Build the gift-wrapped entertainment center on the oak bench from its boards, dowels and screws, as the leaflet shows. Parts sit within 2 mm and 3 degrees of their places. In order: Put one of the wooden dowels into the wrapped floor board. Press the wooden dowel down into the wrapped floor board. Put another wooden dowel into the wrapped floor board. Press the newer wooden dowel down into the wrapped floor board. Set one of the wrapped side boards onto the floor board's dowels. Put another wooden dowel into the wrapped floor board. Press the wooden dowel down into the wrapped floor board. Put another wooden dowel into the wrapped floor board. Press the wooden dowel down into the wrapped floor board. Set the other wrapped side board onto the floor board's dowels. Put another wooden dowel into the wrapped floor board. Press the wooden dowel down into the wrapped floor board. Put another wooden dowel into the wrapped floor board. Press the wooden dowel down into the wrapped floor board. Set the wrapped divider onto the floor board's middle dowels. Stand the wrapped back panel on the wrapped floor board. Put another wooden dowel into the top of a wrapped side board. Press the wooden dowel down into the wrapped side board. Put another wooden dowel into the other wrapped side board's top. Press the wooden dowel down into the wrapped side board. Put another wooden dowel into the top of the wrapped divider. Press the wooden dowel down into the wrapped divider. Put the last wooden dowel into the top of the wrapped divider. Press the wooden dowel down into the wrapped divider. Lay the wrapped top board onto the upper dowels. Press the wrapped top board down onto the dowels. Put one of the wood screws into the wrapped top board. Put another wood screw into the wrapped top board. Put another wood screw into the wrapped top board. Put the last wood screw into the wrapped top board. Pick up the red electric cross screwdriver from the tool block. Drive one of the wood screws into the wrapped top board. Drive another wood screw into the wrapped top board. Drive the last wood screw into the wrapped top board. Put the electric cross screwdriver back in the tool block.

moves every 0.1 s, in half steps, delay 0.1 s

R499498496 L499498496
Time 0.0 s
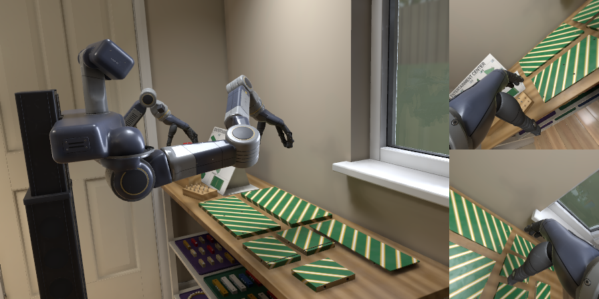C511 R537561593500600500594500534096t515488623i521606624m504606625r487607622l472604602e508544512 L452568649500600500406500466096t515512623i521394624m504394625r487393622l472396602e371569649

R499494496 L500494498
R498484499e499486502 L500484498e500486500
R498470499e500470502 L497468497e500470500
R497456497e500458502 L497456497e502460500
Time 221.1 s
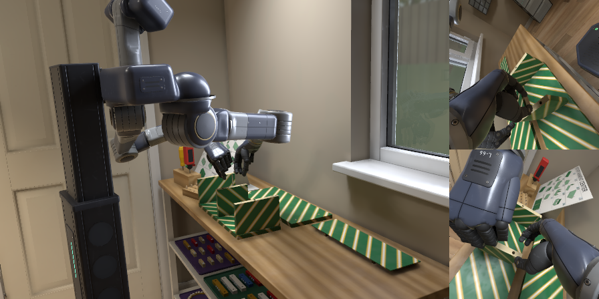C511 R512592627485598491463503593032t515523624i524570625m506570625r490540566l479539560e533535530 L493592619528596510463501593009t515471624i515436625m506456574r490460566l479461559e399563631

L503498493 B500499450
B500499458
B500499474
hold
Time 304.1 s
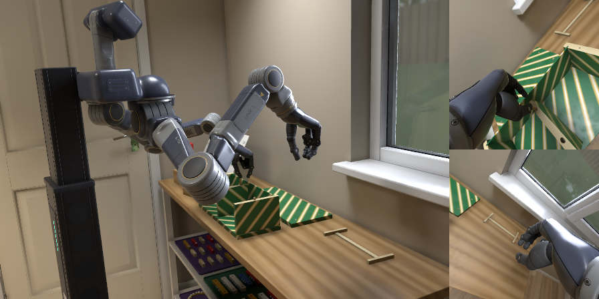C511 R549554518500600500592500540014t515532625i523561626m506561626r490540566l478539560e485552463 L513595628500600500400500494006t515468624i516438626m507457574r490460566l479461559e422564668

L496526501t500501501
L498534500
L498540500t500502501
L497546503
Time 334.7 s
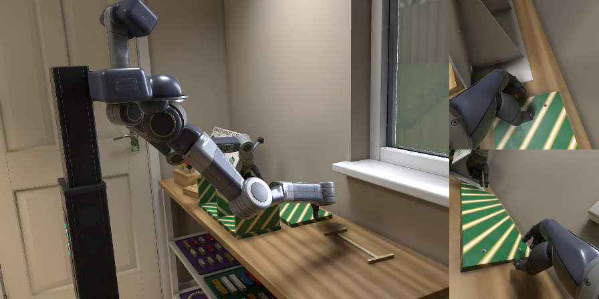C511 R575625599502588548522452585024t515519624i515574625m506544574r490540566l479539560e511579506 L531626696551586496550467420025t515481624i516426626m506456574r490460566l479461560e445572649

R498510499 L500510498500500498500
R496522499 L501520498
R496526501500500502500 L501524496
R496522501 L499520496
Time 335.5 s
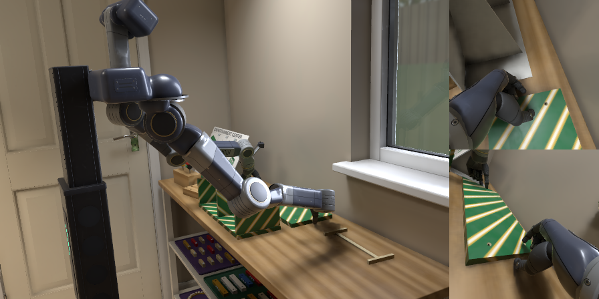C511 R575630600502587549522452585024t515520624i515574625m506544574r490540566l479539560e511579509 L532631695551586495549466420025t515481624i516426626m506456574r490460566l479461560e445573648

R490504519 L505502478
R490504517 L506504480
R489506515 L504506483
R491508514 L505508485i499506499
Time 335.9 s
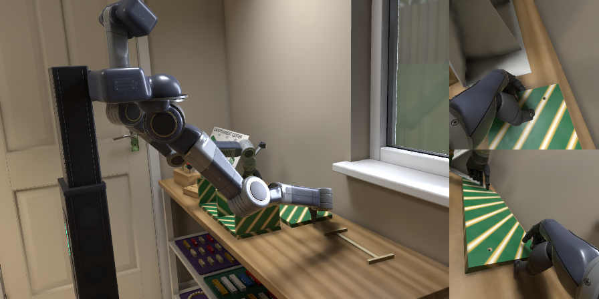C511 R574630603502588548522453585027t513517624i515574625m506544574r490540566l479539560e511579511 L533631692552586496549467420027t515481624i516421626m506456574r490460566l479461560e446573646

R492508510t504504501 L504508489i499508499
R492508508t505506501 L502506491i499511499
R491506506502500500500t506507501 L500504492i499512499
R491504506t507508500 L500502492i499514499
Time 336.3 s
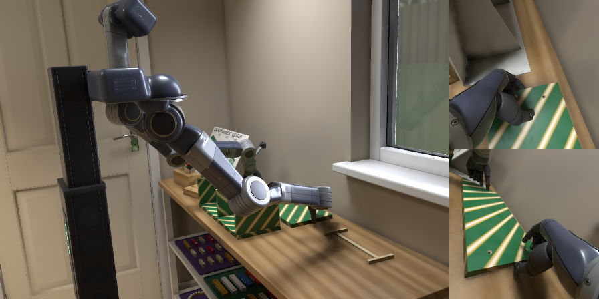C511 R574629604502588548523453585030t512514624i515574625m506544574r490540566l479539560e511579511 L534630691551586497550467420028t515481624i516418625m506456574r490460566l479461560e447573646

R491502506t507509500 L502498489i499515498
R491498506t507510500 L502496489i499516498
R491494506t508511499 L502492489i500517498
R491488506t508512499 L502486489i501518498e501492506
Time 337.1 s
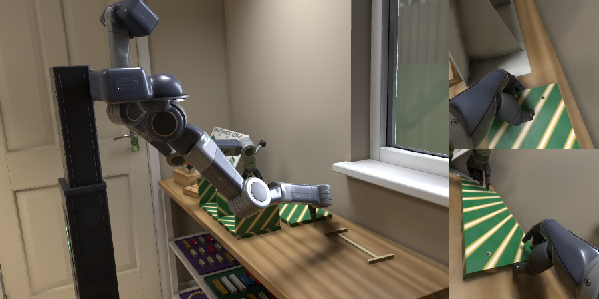C511 R574628604502588547522453586031t513512625i515574625m506544574r490540566l479539560e510579509 L533628692551586496550467420028t515481624i514420626m506457574r490460566l479461560e445573648

Rt510520497 Li503523496
Rt510521497 Li503523496
Rt511522496 Li503524495
Rt511522496
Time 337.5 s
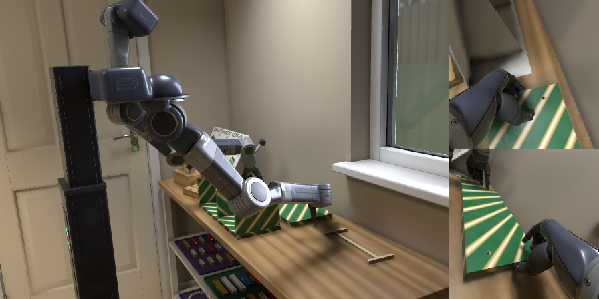C511 R574627603503588547522453586030t513514625i515574625m506544574r490540566l479539560e510579509 L533628692551586496550467420027t515481624i514421626m506457574r490460566l479461560e445573648

Rt511523496 Li503525495
Li502525495
R490486509t512523496 L507488486i502526494
R490478511e507494496 L507480486
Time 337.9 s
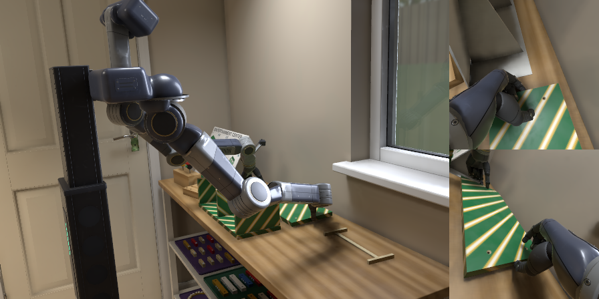C511 R574627603503588547522453586028t513516624i515574625m506544574r490540566l479539560e511579509 L533628692551586496550467420026t515481624i515422626m506457574r490460566l479461560e445573648

R490470511t512524495 L507472486i503526494
R488464511 L507468486i503527494
R488460511t513524495 L509464486
R488456511 L509458486
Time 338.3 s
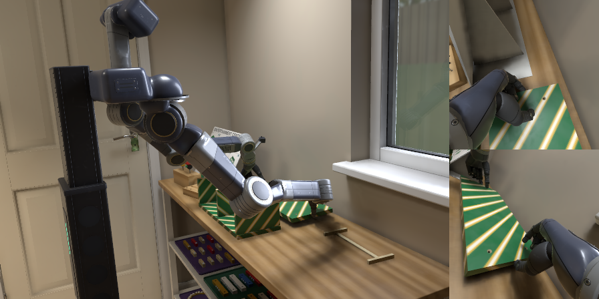C511 R574623603503588547522453586026t513517624i515574625m506544574r490540566l479539560e512578506 L533624692551586497551467420026t515481624i515423626m506457574r490460566l479461560e445572649

R486450511t513524495 L509450486i503527493
R486442511t513524495 L508444484
R486436510 L506440482i503528493
R484432510e515480486 L504434483e507480513
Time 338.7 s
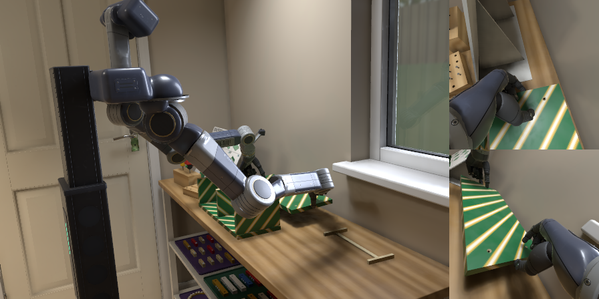C511 R574614603503588547522453586025t514518624i515574625m506544574r490540566l479539560e513577503 L533615692551586497551467420026t515481624i516424626m506457574r490460566l479461560e445571650

R475432506t513524494e514482480 L495432479i502528492e501482514
R463432501e506488474 L485434473i502528492
R450440496 L472442468
R440448492 L462450462
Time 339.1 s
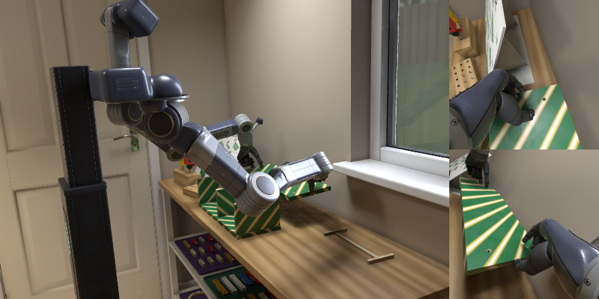C511 R572601601503588547522454586025t514519624i515574625m506544574r490540566l479539560e515573497 L530602691551586497551467420025t515481624i514425625m506457574r490460566l479461560e443568653

R434460489 L455462457i504528492
R429468486 L451472456
R424478485t514523494e471516466 L448482455
R422486484e468518469 L448490453
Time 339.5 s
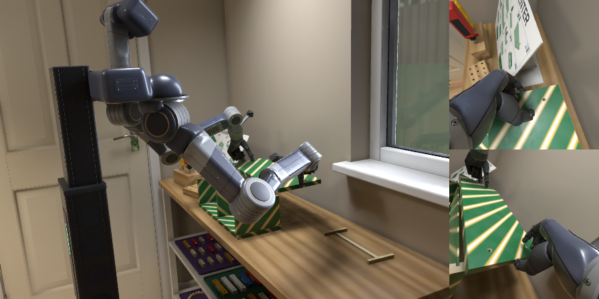C511 R561593596504588547522453586024t514519624i515574625m506544574r490540566l479539560e510575488 L519594686551586497551467420025t515481624i514425625m506457574r490460566l479461560e436573653

R422492484e461522472 L446494453
R422494484 L446496453
R422494484t514524494 L446498453i505528492e461524483
R422494484 L443500452e461524483
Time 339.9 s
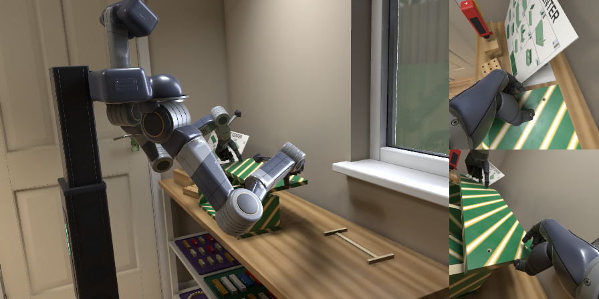C511 R548592590504588547522453586025t514519624i515574625m506544574r490540566l479539560e501580481 L505592680551586497551467420025t515481624i514425625m506457574r490460566l479461560e427580650

R422496482503498503500 L443498452
R424496481 L444500454i502529491
R424494483 L444500454
R424494483t515525494e440516488 L444500454
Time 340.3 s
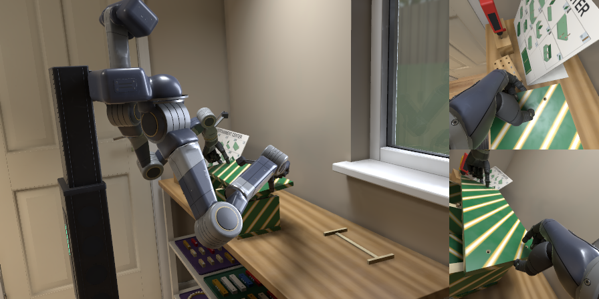C511 R534592584504588547522453586025t514518624i515574625m506544574r490540566l479539560e489585476 L492593674551586497551467421025t515481624i517425626m506457574r490460566l479461560e417586645

R440494492 L462500462496502499500
hold
L506500482i503529491
hold
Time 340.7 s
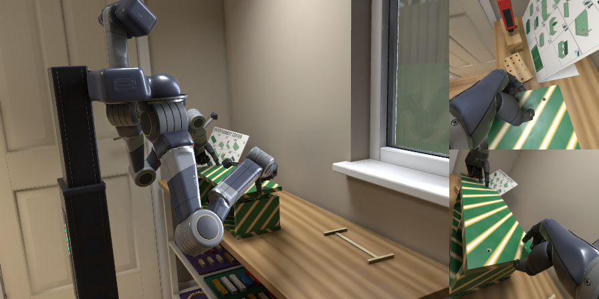C511 R525592580504588547522454586026t515518625i515574625m506544574r490540566l479539560e479587473 L482593669552586497552466421025t515481624i515425625m506457574r490460566l479461560e411590639

R484494512
Li504530491
hold
hold
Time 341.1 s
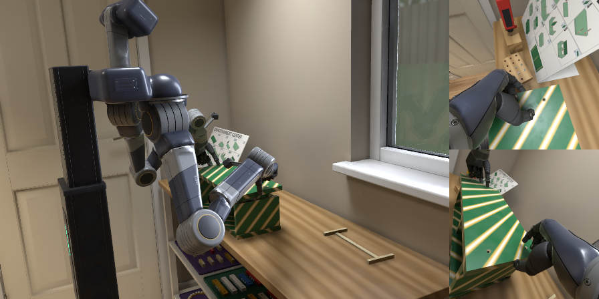C511 R525593580503588546522454586026t515517625i515574625m506544574r490540566l479539560e480587473 L483593669551586497552467421025t515481624i514425625m506457574r490460566l479461560e412590640

hold
R484498512503500503500 L508510484496506499500
R484504512502502501500 L511518485
R484504512 L509516486
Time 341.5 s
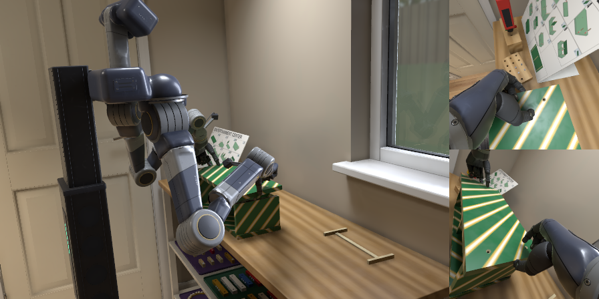C511 R525593580503589546522454586026t515517625i515574625m506544574r490540566l479539560e480587473 L483593669551586496551466421025t515481624i514425625m506457574r490460566l479461560e411590639

R484500512 L506510484
R484500512 L506506482
L508504482
R484498512 L506504482
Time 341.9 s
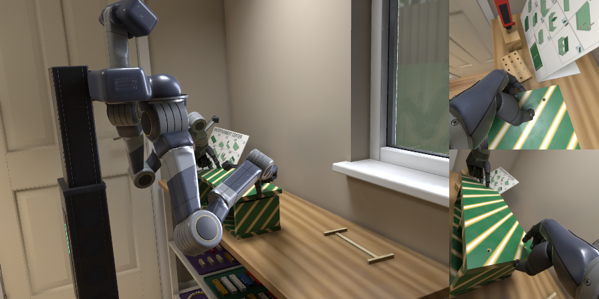C511 R525595580504589546522455586026t515517625i515574625m506544574r490540566l479539560e478588473 L483596670551586496551466421025t515481624i514425625m506457574r490460566l479461560e411591637

R484500512 L506504482
R486500511 L506504482
R486500511t514526493 L506506482e499500502
hold
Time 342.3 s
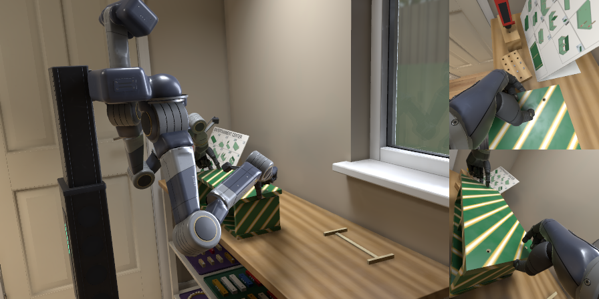C511 R525596580504589546522455586026t515517625i515574625m506544574r490540566l479539560e478588473 L483597670551586496551466421025t515481624i514425625m506457574r490460566l479461560e410591636

hold
hold
R489494507 L505500488
R490494500 L503500495
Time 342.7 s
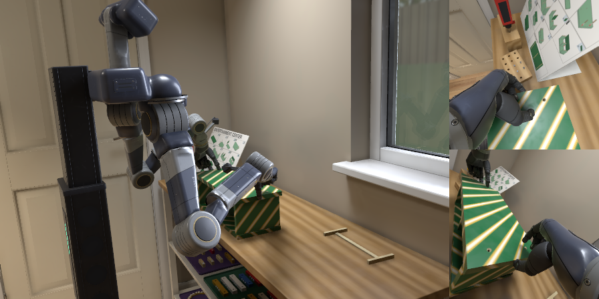C511 R525596580504589546522455586026t515518624i515574625m506544574r490540566l479539560e477588473 L483598670551586496551466421024t515481624i514426625m506457574r490460566l479461560e410591637

R493494496t513525494 L500500500
R495492495t511523494 L498498500
R493494497503500503500 Li505523493
Rt508516495 L503496493i504519494
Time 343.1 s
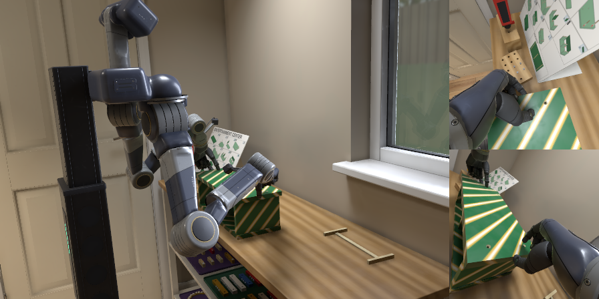C511 R526596577504588546522454586017t520527623i515574625m506544574r490540566l479539560e476587472 L482598672551586495550465421020t515481624i515434624m506457574r490460566l479461560e409591637

R491496506t506512497 Li503517495
Rt505510497 Li501514495
Rt505508498 L503496493500504498500i501513496
R495492497t504507498 L500492500i500511496
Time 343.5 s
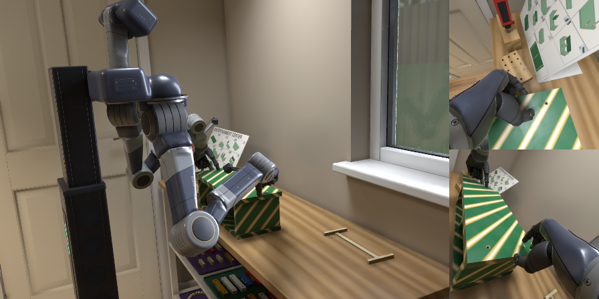C511 R525596577503589546522454586016t520528623i515574625m506544574r490540566l479539560e477587472 L482598672551586495550465421020t515480624i518435624m506457574r490460566l479461560e409591637

R498486492t503505499 L497482505500504498500i500509497
R497472495495500497500t502503499 L501458498508514498500i500506498
R492462502488500495500t496493501 L507440488514524497500i499501500
R493472504491500496500t494488502 L506456490510518498500i498489503
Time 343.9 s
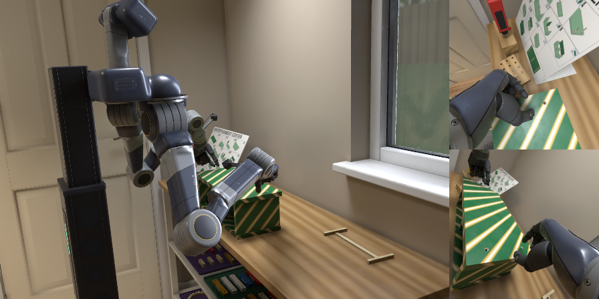C511 R525592577504590544521456587012t522532622i515574625m506544574r490540566l479539560e478586471 L483592672552585494543467416016t515480624i518442622m506457574r490460566l479461560e409590639

Rt494489502 Li498485503
Li499487502
Li499493501
L498498499
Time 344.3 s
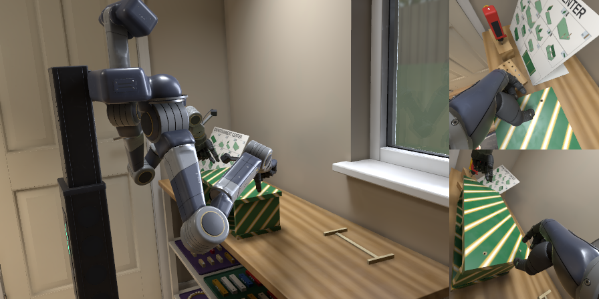C511 R525590577505591541521459588024t516520624i515574625m506544574r490540566l479539560e483585471 L484589671552585493538470413024t515480624i516427625m506456574r490460566l479461560e410589641

hold
R495488503494500499500t500506500i500496500 L501492494504506501500t500494500i500505500
R487468515485500495500 L505480485511518504500t500495500e498490517
R479458525478500495500i500496500 L508478480516528508500t500495500i500505500e497486521
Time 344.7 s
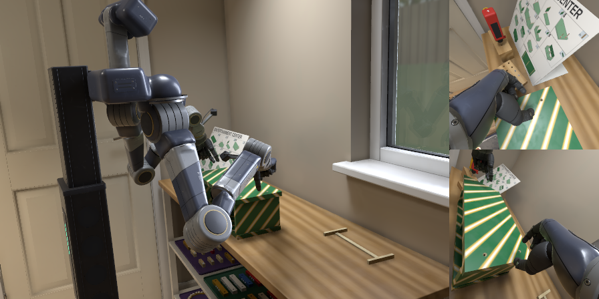C511 R524588578505592538521462590020t516522624i515572625m506544574r490540566l479539560e484584472 L484587670551586493535472411021t515478624i515428625m506457574r490460566l479461560e410588642

R478464530479502497500t499505500i499496500 L505488478515530513500t500496500i500505500e497488515
R480476529481504498500t499504500 L505496476513530513500i500505500e496492511
R482488527482504500500t500504500i500496500 L503504477514528515500t500497500i500505500
R483498525482504502500t500504500i500496500 L503508479514528517500t500496500i500505500
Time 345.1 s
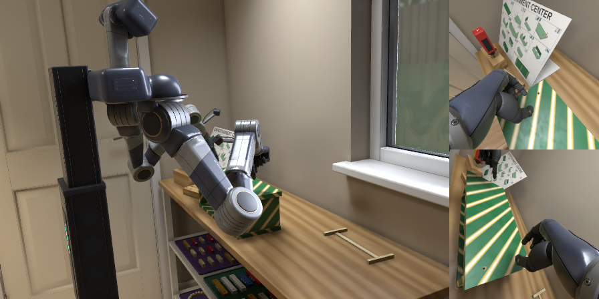C511 R520582584507597523522476595012t515528624i515568625m506544574r490540566l479539560e503577478 L485586665541591493516485402013t515473624i516434626m506457574r490460566l479461560e409586645

R485506522484504504500t500504500i500496500 L504510481513528520500i500505500
R486514518484504504500t500504500i500496500 L504512481511526522500t499496500i500506500
R489522513485504506500t500504500i500495500 L504512483509526522500t499496500i500506500
R490528511485504506500t500504500 L503512485509526522500t500496500
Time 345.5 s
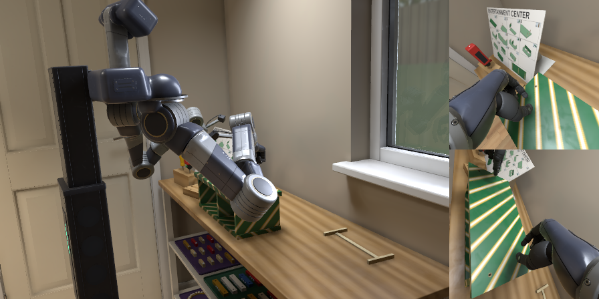C511 R517584588505599510525489596005t515533624i515564625m506544574r490540566l479539560e513572488 L486588661525597495497496400006t515469624i516440626m506457574r490460566l479461560e409584648

R492534508487504505500t500504500i501495500 L503512487507526523500t500496500i500503500e508480525
R493532504489504507500i501495500 L503510487507524523500t500496500
R494522501493502506500t500504499i501496499 L502508489507524523500t500498500i500504499
R498514499t501517494i502484494m500500498r500500498l500500498 L502508491505520519500t501489496i502512495m500500498r500500498l500500498
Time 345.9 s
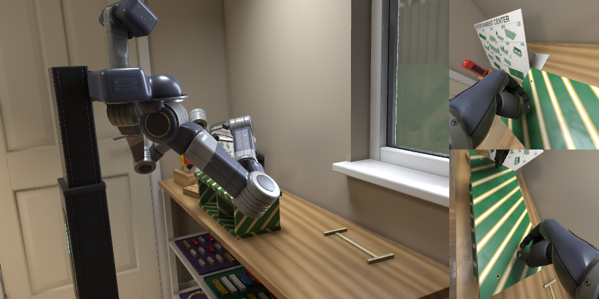C511 R515591589500600501529499596000t515537625i516558625m506544574r490540566l479539560e515572493 L486591659507600498478500402000t515464624i516444626m506457574r490460566l479461560e411580653

R498512499t500505498i500495498m500500499r500500499l500500499 L501510496t500498500i500499500m501500500r500501500l500501500
R498514499t501512495i502488495m500500498r500500498l500500498 L500516498i499496501m500500501
R498520499t501505498i501495498m500500497r500500497l501501497e494504493 L498522499m500500501r500500501l500500501
R500524498t500499500i500500501 L498522499
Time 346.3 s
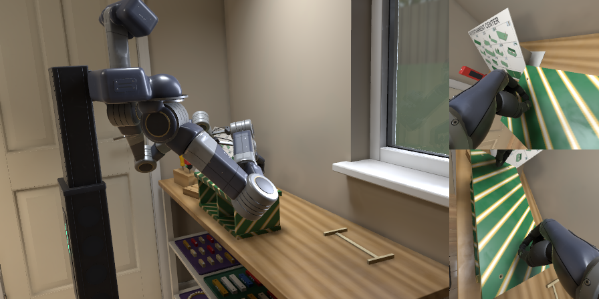C511 R515594589500600500528500596000t515542623i517553624m506544572r490540564l479539558e514573492 L486595658500600499472500404000t515462624i516445625m506457574r490460566l479462560e412579654

R500522498i500501501m500500497r500500497l501500498 L500522498
R498522499t500499500m500500497r500501498l500500498 L500522498
R498528499t501507498i501495498l500500499 L500530498
R500532498t502514495i502488495m500500497r500501498l500501498 L500536498t500501500i500499500
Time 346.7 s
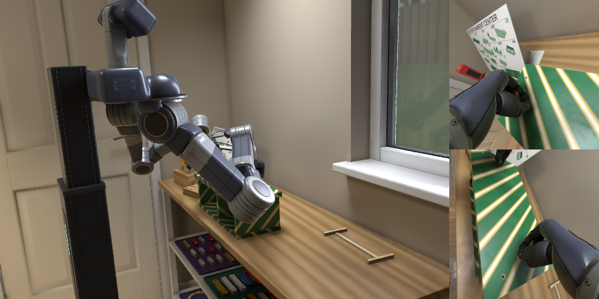C511 R515598589500600502529498596000t515541623i517553624m506544569r490541561l479540555e512575491 L486597658501600500472501404000t515462624i516445625m506456574r490460566l479461560e410581652

R500538500t502516494i503485493m500500497r500501497 L500538498i500498501e488508493
R500538500t502516494i503485493m500500497l500501498 L500540500
Rt502515494m500500497r500501498l500501498 L502540500t500501500i500499500
Rt502516493i501484492m500501498r499501498 Lt501493498i501506498m500500498r500500498l500500499
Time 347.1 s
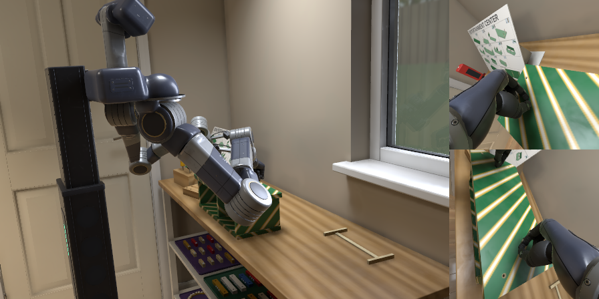C511 R515598589501600503529497596000t516544622i519552624m506544565r490542558l479541553e511576490 L486598658503600502472502404000t515462624i516445625m506456574r490460566l479461560e409581651

Rm500501498 Lt501487496i502512495m500500497r500500497l501500497
Rt502516493i501483492 Lt502480492i503520491m500500497
R503530503t503514494i501485493m500500501 L501532496t502486494i503515493
R505518503t503504499i501495498m500501503r500499503l501498502 L503520493t500497499i500505498m500500501r500500501l500500501
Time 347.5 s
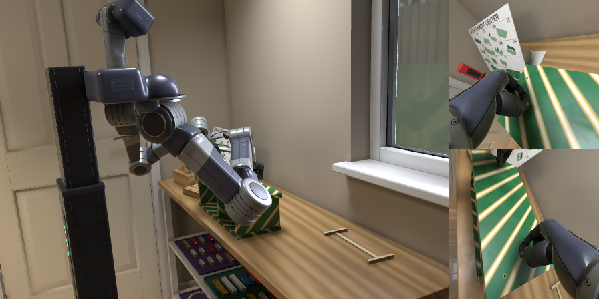C511 R515598589500600503528497596000t513544622i517552623m506545563r490542557l478542551e511576490 L485598659503600502473503404000t517456622i520448624m506456571r490460563l479461557e409581651

R502504501t501492502i497506501m500499506r500499504l501498506 L504504493t498508502i496495501m500500503r500500502
R503488503t501486503i492514503m500497509r500498508l501498507 L503490495t499512503i497490502l500500502
R502468501t502487503m500499508 L500470498t499510502i497489502r500500502
R496446499i498506501m500500505r500499505l500499502 L497446497t500507501l500500501
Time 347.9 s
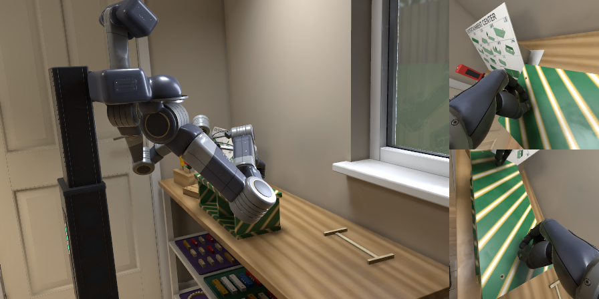C511 R516597590499600500529500596000t514536624i517559625m506543571r490540563l479539558e512575491 L486597659500600499472499404001t515465624i517441625m506456574r490460565l479461559e410581652

R495450495l500500501 L495450495i499498500e522476522
R495476497i499501500l500500501 L497476497t500501500i500501500
R498494499
hold
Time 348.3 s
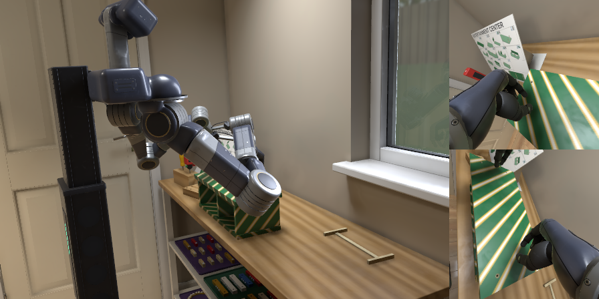C511 R515589589500600500528500596007t515531624i516562625m506544574r490540566l479539559e516571494 L486589658501600499472500404007t515469625i515437626m506456574r490460566l479461559e414577656

hold
L498500499
hold
R500502498 L496500499
hold
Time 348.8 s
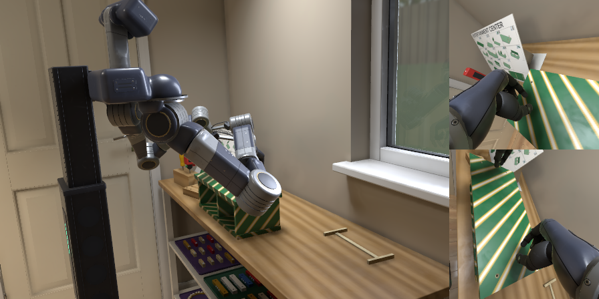C511 R515589589500600500528500596007t515531625i515562625m506544574r490540566l479539560e516571494 L486589658500600499472499404007t515469625i515438626m506456574r490460566l479461559e414577656

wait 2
Lt500501500i499498500
Lt500510502i499487502
Lt500525502i499472502
Lt500536499i499463498
